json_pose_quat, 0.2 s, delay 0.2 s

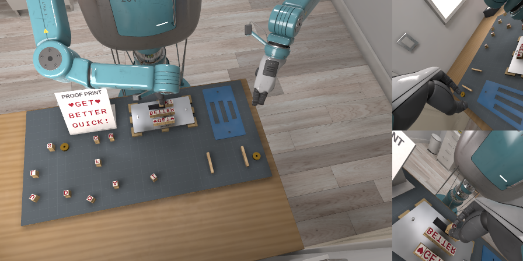R 367 3 73, 15 -1 -99, -99 2 -15, 2, tips 15 35 124, 16 60 125, 7 45 63. L 482 270 184, 0 0 -100, -91 42 0, 11, tips 15 -28 125, 15 -65 126, 6 -43 74. Base. Camera 868 -30 876, -41 14 -90, 22 97 5
{"right": {"position": [0.367, 0.003, 0.073], "rotation": [0.048, -0.699, 0.712, -0.056], "gripper": 0.002, "thumb": [0.015, 0.035, 0.124], "index": [0.016, 0.060, 0.125], "middle": [0.007, 0.045, 0.063]}, "left": {"position": [0.482, 0.270, 0.184], "rotation": [0.001, -0.536, 0.844, 0.001], "gripper": 0.011, "thumb": [0.015, -0.028, 0.125], "index": [0.015, -0.065, 0.126], "middle": [0.006, -0.043, 0.074]}, "base": [0.000, 0.000, 0.000]}

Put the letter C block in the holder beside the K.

{"right": {"position": [0.366, 0.004, 0.065], "rotation": [0.046, -0.702, 0.709, -0.053], "gripper": 0.000, "thumb": [0.017, 0.048, 0.120], "index": [0.018, 0.048, 0.121]}, "left": {"position": [0.482, 0.270, 0.185], "thumb": [0.015, -0.029, 0.125]}}
